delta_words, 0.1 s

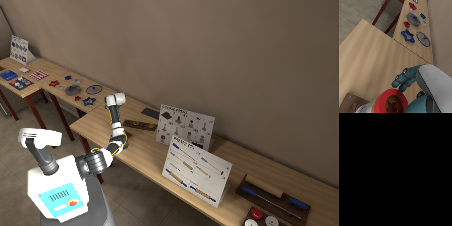R -476 1146 1381, 1 100 1, -69 1 72, 69, tips 15 5 124, 24 89 125, 7 89 125, -10 40 66, -22 40 59. Base. Camera 1380, -4 64 77, 100 6 0

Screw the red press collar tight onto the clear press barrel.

R up 1 away 1 ccw 23 close 1t500500500i500500500m500500500r500500500l500500500 B500500500
